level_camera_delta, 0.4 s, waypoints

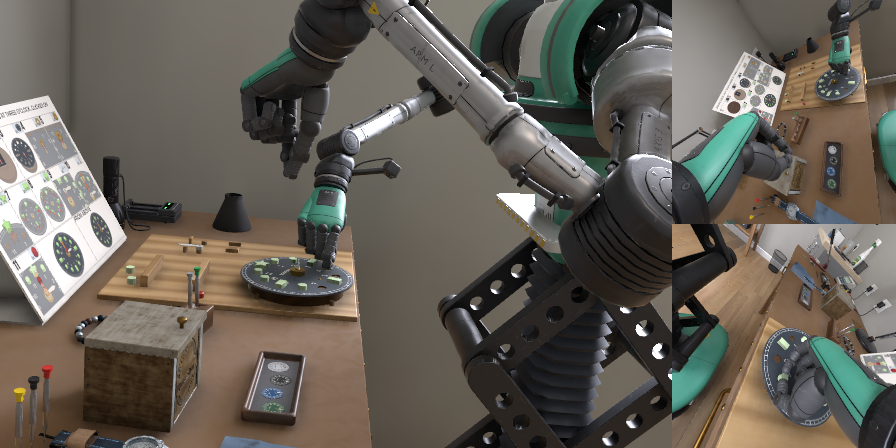R 23 389 1172, 0 100 -2, -14 -1 -99, 3, tips 18 34 106, 18 58 109, 7 45 64, -10 43 56, -22 42 51. L -37 145 777, 1 100 0, 59 0 -81, 0, tips 14 -41 123, 18 -52 126, 6 -44 68, -10 -42 60, -21 -40 54. Base. Camera 1206, 2 26 97, 100 -10 0

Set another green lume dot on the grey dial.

R500504500500500499497t500503498i501495497m500500499r500500500l500500500 L499501499t500497500i501503500m500500499r500500500l500500500 B500500501
